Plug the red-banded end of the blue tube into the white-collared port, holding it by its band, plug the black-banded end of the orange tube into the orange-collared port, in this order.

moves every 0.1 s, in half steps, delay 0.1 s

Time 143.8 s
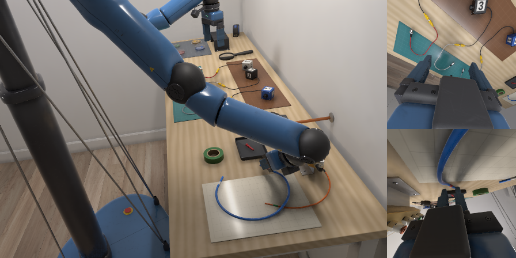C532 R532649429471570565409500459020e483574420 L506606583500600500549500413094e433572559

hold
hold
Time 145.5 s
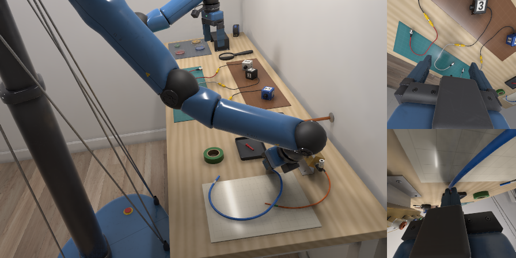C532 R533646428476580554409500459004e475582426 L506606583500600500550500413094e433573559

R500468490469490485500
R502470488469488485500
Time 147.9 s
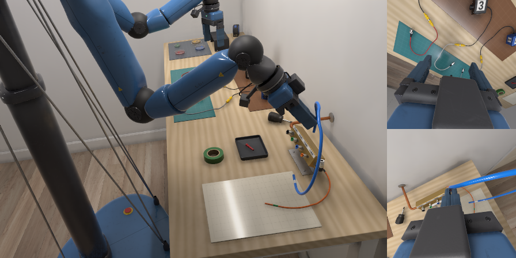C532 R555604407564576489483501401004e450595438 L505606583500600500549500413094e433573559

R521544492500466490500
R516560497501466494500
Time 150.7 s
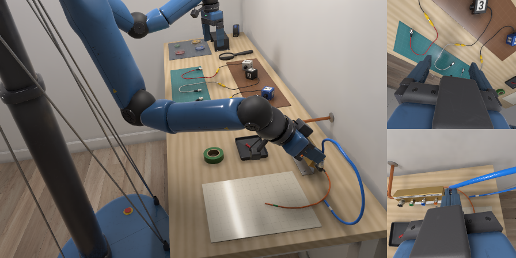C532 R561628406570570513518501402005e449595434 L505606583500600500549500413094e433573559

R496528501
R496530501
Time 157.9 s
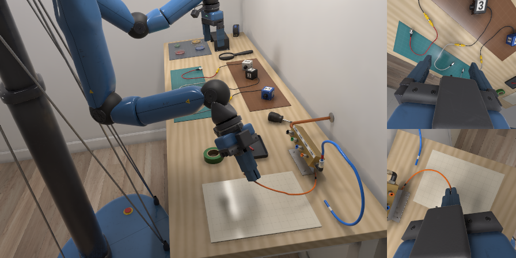C532 R518635400532582453417500444002e422599447 L505606583500600500549500413094e433573559

R468496528500534500500
R466500530500534500500
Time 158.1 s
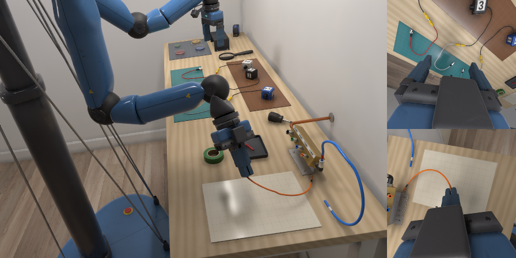C532 R515634404525582448410500456002e422599447 L505606583500600500549500413094e433573559

R464504530500534500500
R463508531500534502500
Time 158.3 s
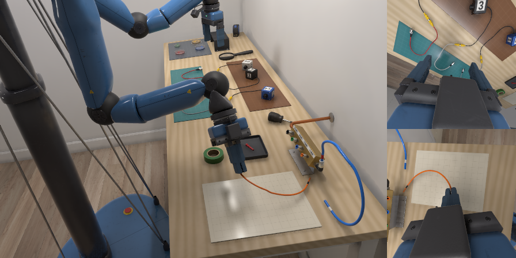C532 R510634408517582445404500472002e421599446 L505606583500600500549500413094e433573559

R461512533500532502500
R455518534502532500500
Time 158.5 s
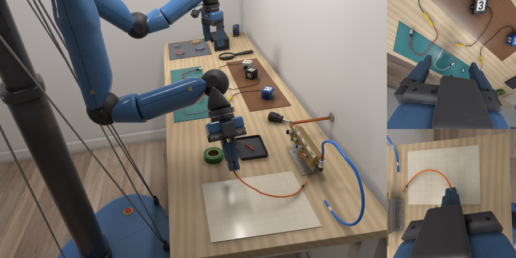C532 R507635410511582443402500481002e421599446 L505606583500600500549500413094e433573559

R450530531502532500500
R451546524500526500500
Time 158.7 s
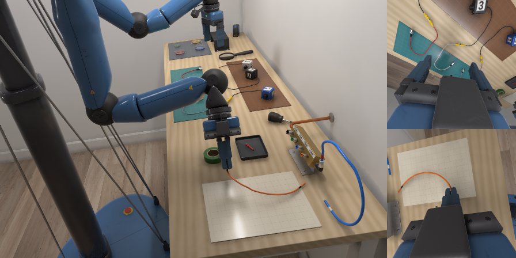C532 R502637414504582443400500494002e420599446 L505606583500600500549500413094e433573559

R458554517500518500500
R473546511
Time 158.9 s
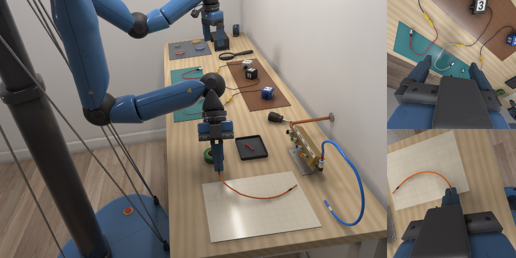C532 R495644418497582442400500506002e417599445 L505606583500600500549500413094e433573559

R488532504502502500500
R498514500
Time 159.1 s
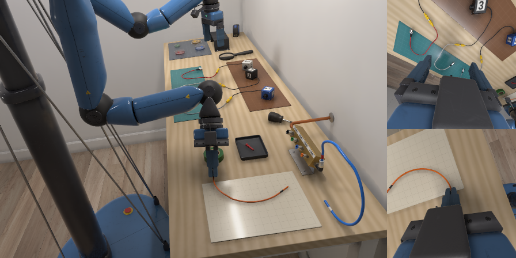C532 R493648418496582443400500508002e416598445 L505606583500600500549500413094e433573559

R500504500
hold
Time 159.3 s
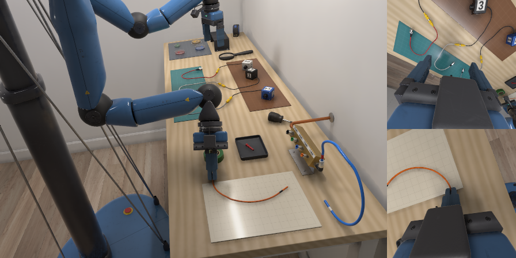C532 R493650419495582443400500508002e416598445 L505606583500600500549500413094e433573559

hold
R500500500500500500524
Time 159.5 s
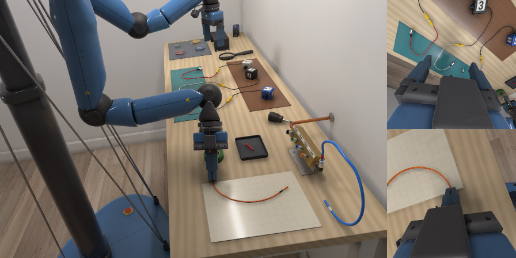C532 R493650419495582443400500508002e416598445 L505606583500600500549500413094e433573559

hold
hold
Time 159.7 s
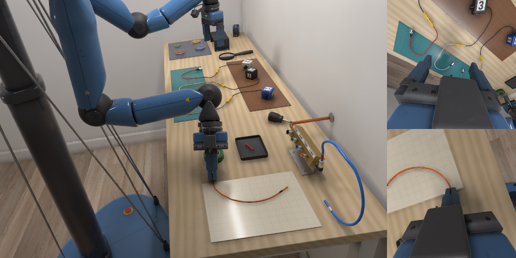C532 R493650419495582443400500508003e416598445 L505606583500600500549500413094e433573559

hold
hold
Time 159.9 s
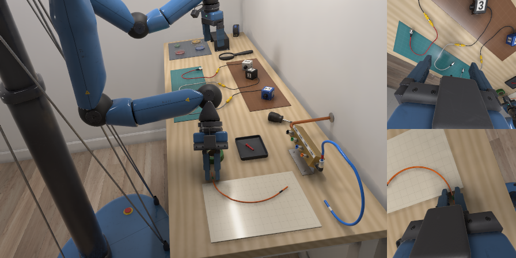C532 R493650419495582443400500508025e416598445 L505606583500600500549500413094e433573559

hold
R500496500
R500490500504502499500
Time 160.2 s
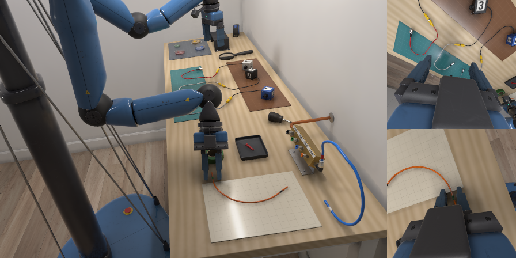C532 R493650419495582443400500508026e416598445 L505606583500600500549500413094e433573559

R502484500508506499500
R506480499516510499500
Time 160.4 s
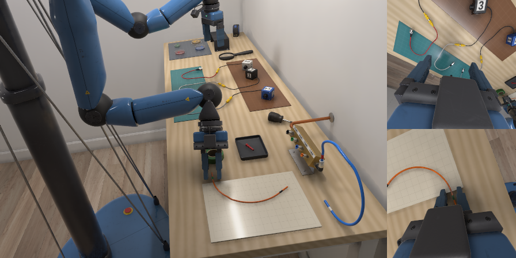C532 R493649419495583444400500509026e416598445 L505606583500600500549500413094e433573559

R512474498524514498500
R517474495528518495500
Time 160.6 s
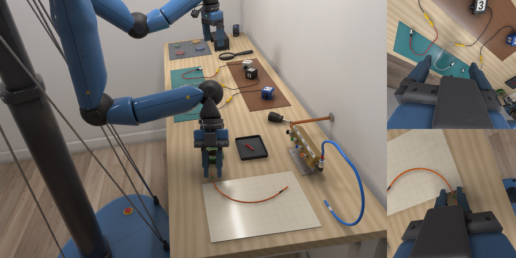C532 R493647419494586449401500513026e417599446 L505606583500600500549500413094e433573559

R523478494531520493500
R529480491531520493500
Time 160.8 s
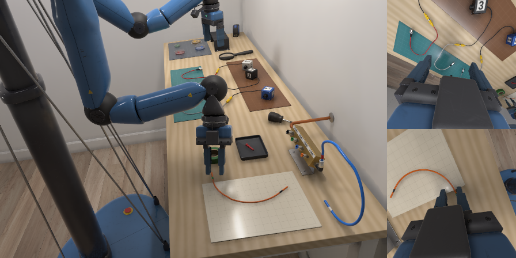C532 R496643418492592462402500521026e423599446 L505606583500600500549500413094e433573559

R533482489531518493500
R538486486529518491500
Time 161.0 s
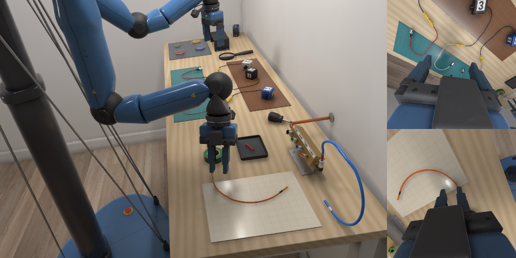C532 R499641417493596475404500529026e428599446 L505606583500600500549500413094e433573559

R542490485529520489500
R544492483529520489500
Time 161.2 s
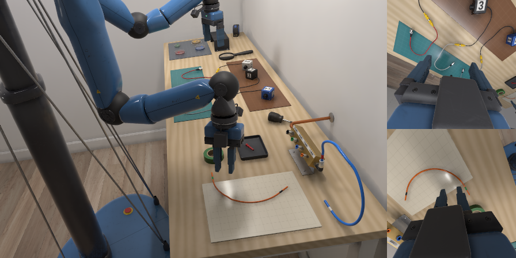C532 R503640416494598483406500534026e430599445 L505606583500600500549500413094e433573559

R546492482528520487500
R546494482528520485500
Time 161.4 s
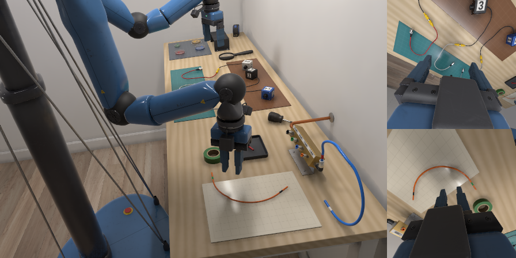C532 R509639413499600498410500543026e438598441 L505606583500600500549500413094e433573559

R547496480528518483500
R547496480528518483500
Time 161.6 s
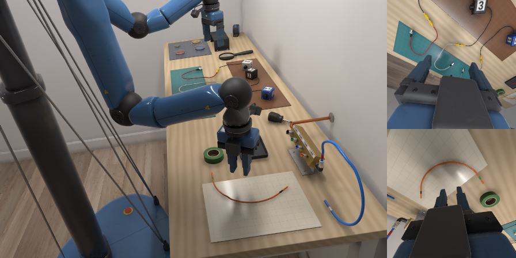C532 R514638411505600509413500550026e442597438 L505606583500600500549500413094e433573559

R548498482527520481500
R546500482525520482500
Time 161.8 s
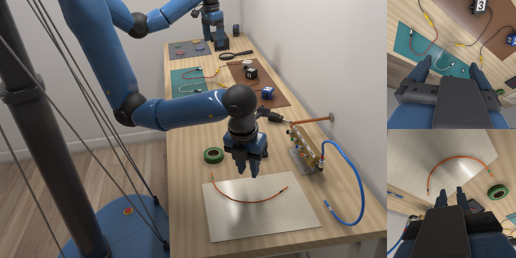C532 R520638409512597519417500556026e444596435 L505606583500600500549500413094e433573559

R544500483525520482500
R540500483525520480500
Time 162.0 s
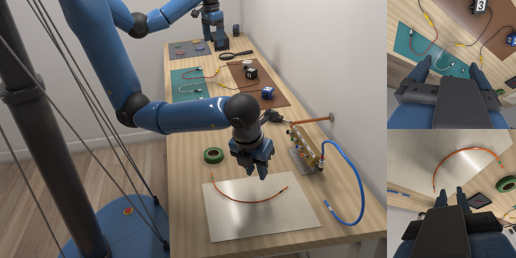C532 R524638407519595525420500561026e445596434 L505606583500600500549500413094e433573559

R536502486523518478500
R533502489520518476500
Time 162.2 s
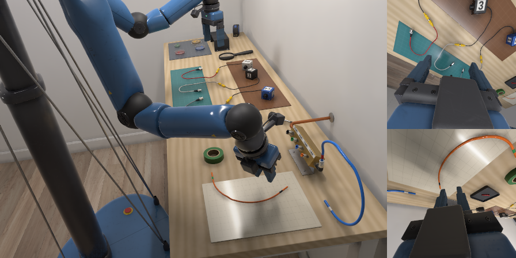C532 R529638405530589534427499568026e447595431 L505606583500600500549500413094e433573559

R529502491520520476500
R521502492520520476500
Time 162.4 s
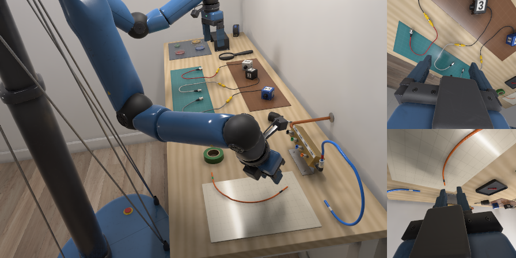C532 R532639404538585537430500571026e446595430 L505606583500600500549500413094e433573559

R513502496517516479500
R510502498512512486500
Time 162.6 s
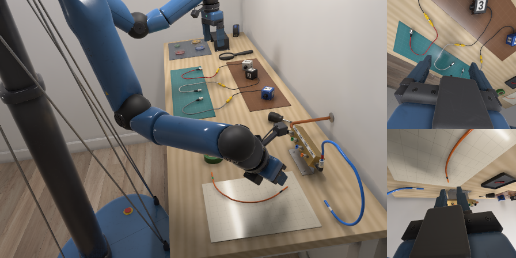C532 R535639403551576541437500578026e444596431 L505606583500600500549500413094e433573559

R506500497507508491500
hold
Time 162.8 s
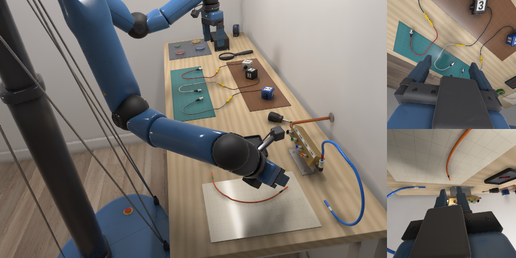C532 R536639403555572542440500580026e443596431 L505606583500600500549500413094e433573559

hold
hold
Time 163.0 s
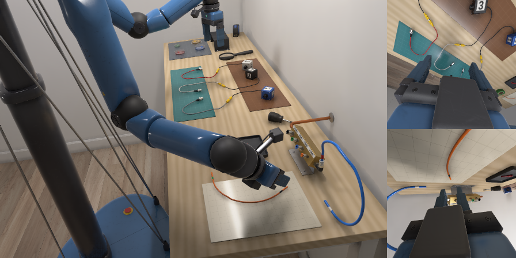C532 R536639403557571542441500581026e443596431 L505606583500600500549500413094e433573559

R503512504500498500494
R505524507
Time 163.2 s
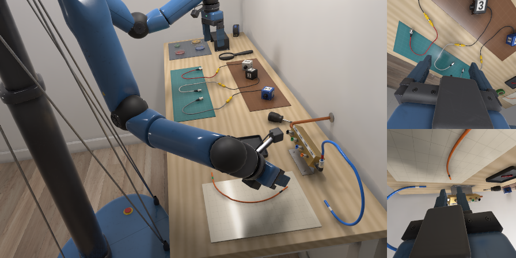C532 R536639403557571542441500581026e443596431 L505606583500600500549500413094e433573559

R509534507500498500500
R509542507
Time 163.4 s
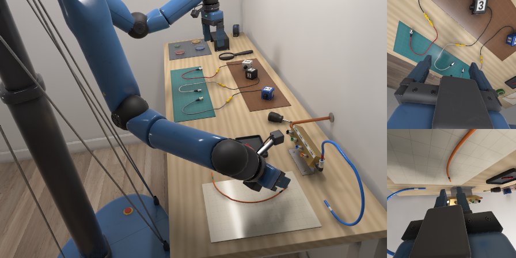C532 R537643404556571542440500580026e444596431 L505606583500600500549500413094e433573559

R507534503500498500500
R502520500
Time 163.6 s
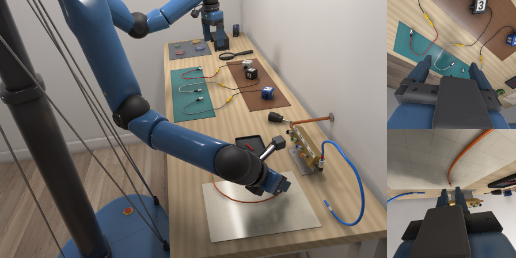C532 R538647404556571543439500580020e444596430 L505606583500600500549500413094e433573559

R500508500
hold
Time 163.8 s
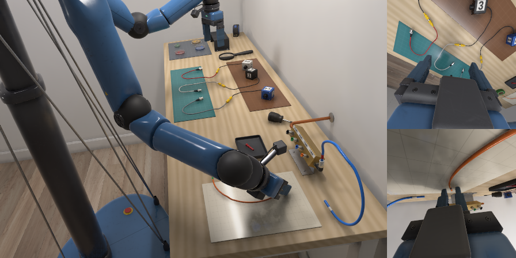C532 R538649404556571543439500579020e445595430 L505606583500600500549500413094e433573559

hold
R498502500500500500480
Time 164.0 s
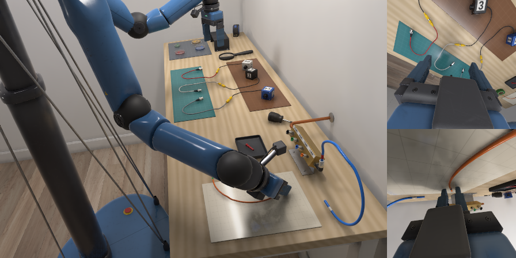C532 R538649404556571543439500579020e445595430 L505606583500600500549500413094e433573559

hold
hold
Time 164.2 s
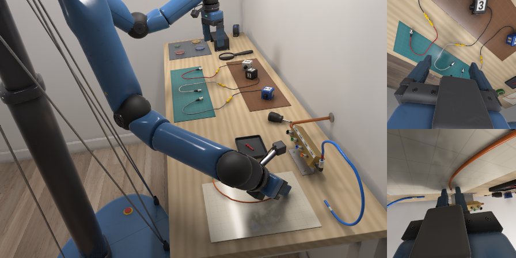C532 R538649404556570543439500579020e445595430 L505606583500600500549500413094e433573559

hold
hold
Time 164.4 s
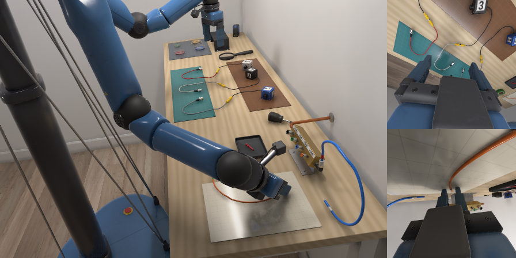C532 R538649405556570543439500579014e445595430 L505606583500600500549500413094e433573559

hold
hold
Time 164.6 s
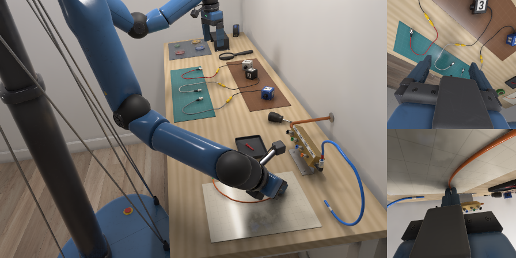C532 R538649405556570543439500579002e445595430 L505606583500600500549500413094e433573559

hold
R502494500496502501500
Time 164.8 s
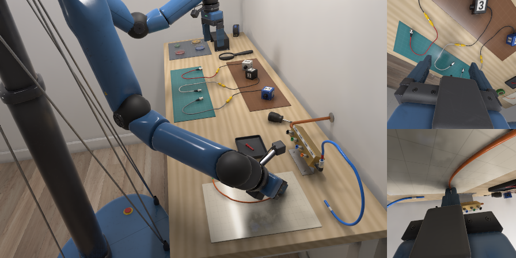C532 R538649405556570543439500579002e445595430 L505606583500600500549500413094e433573559

R502484502492504501500
R501472506485506505500
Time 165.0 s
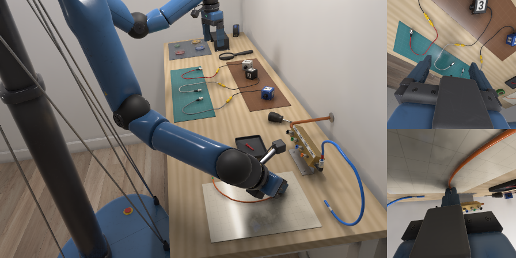C532 R538648405556572541440501580002e444596430 L505606583500600500549500413094e433573559

R500464510479508506500
R500460514473510507500
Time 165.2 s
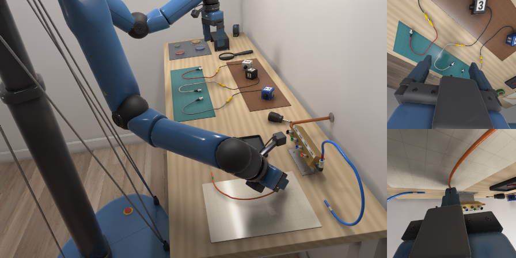C532 R539644405556577532442507581002e442597434 L506606583500600500549500413094e433573559

R501460516471512507500
R503462518469512507500
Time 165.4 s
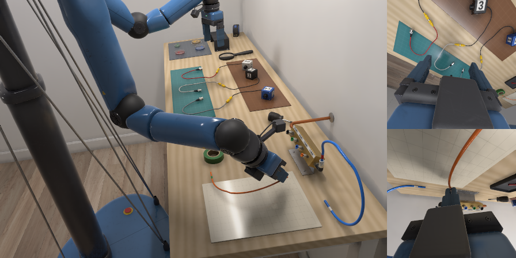C532 R539640407555580524445513582002e440597436 L505606583500600500549500413094e433573559

R505466519469512507500
R506470521471512507500
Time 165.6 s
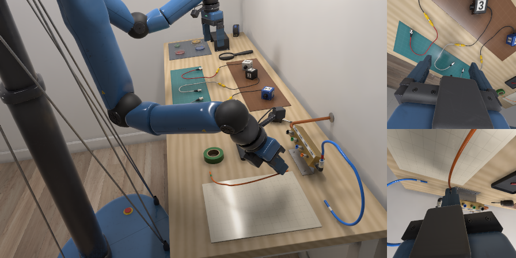C532 R539636409553584511448522583002e438598439 L505606583500600500549500413094e433573559

R508472523471512507500
R510476523469512507500
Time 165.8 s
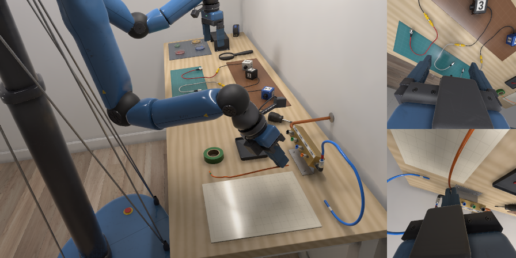C532 R540633411551586499452530582002e437598441 L505606583500600500549500413094e433573559

R512478522469512507500
R513484520469512507500
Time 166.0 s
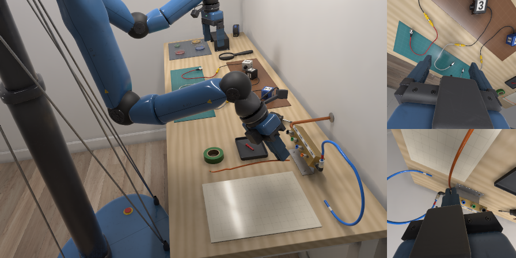C532 R541630415548586483455541580002e438598443 L505606583500600500549500413094e433573559

R513490520469512507500
R517494517472512505500
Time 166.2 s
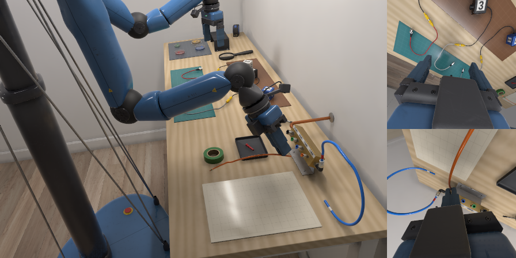C532 R542629416545585473457547577002e439598444 L505606583500600500549500413094e433573559

R518498513476510504500
R516502510483506505500
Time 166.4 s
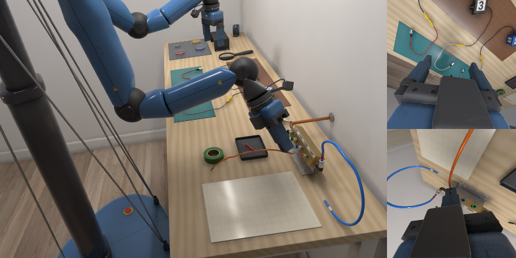C532 R544628418542583463459554574002e441598445 L505606583500600500549500413094e433573559

R515504508490504502500
R509502505
